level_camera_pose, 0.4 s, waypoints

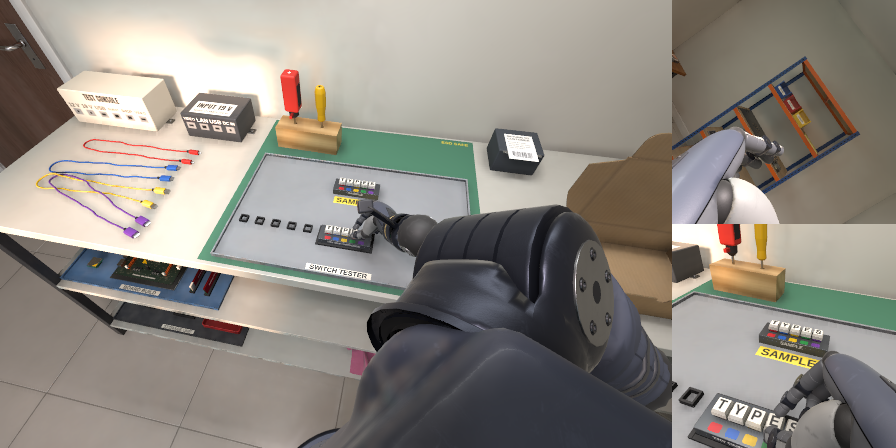R 49 588 468, -53 84 14, 21 -3 98, 2, tips 17 34 124, 16 59 126, 7 43 68, -10 41 60, -22 40 55. L -600 84 15, -61 -13 78, 79 3 62, 96, tips 15 12 123, 21 -106 124, 4 -106 125, -13 -107 122, -28 -104 102. Base. Head -52 50. Camera 1480, 0 77 64, 100 0 0
R512647367447584514521497598002t500500500i500500500m500500500r500500500l500500500 L350521254439487578579503562096t500500500i500500500m500500500r500500500l500500500 B500500500 E500500

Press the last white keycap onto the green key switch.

R512651366448584514508488599000t502534483i506467482m500500496r500502496l500501497
